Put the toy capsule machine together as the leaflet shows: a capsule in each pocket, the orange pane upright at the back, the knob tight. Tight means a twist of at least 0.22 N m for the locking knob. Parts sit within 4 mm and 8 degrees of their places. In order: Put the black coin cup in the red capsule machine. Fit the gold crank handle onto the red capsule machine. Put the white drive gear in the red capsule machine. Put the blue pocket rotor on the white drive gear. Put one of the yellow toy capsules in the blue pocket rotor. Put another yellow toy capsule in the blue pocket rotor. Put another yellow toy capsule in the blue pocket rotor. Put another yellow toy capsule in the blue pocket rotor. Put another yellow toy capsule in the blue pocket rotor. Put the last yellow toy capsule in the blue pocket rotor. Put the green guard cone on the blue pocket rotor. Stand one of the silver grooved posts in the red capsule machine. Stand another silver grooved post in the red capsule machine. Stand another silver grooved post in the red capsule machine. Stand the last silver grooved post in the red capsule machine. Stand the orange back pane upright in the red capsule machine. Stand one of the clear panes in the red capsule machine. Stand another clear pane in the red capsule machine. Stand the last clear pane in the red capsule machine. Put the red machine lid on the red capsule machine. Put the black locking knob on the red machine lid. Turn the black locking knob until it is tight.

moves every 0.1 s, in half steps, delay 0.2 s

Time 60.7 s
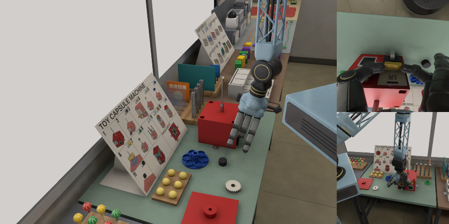C531 R563679498478597507463498407037t500469658i530609669m500529659r470609669e583497496

Ri500492504r500493504
R495500502
R494500503t500513494i500499501m500480492r500499501
Rt500505498i500503499m500493498r500502499
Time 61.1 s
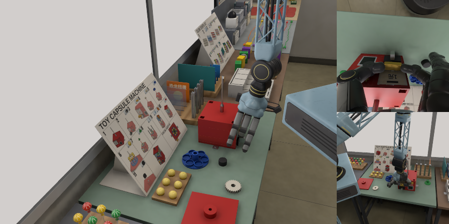C531 R562679498478597507463498407037t500469658i530599674m500529659r470600674e583497496

R500498500t500499500i500504498m500499500
R503500499i500502499m500500499
Rt500499500m500500499
R503500499t500499500
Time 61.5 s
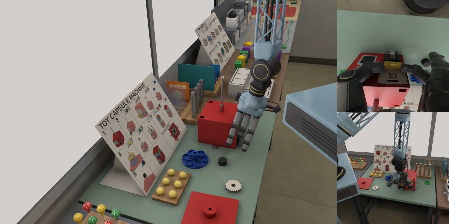C531 R562679499478597507463498407039t500468658i530601674m500530660r470601674e583497495

Rt500497500m500502500
R503500499t500496500m500503500
Rt500496500
Rt500498500i500503498m500501500r500503498
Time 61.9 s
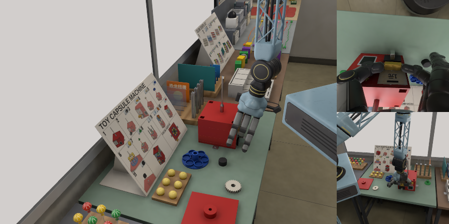C531 R562679498478597507463498407043t500466658i530602673m500532659r470602674e583497496

Ri500512492r500513492
R501496498t500498503i500514491m500503504r500515490
R509480496t500495508i500514490m500506509r500514490
R518460492500498500500i500512491r500510492
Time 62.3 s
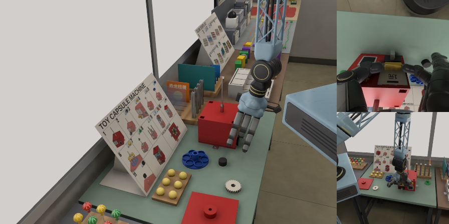C531 R562679498478597507463498407047t500463658i530608669m500534659r470609669e583497496

R524436486501492503500i500506495r500509493
R522424478500486504500i500508493
R508424461501476507500t500499501i500505496r500504497
R488438443501470510500i500503497
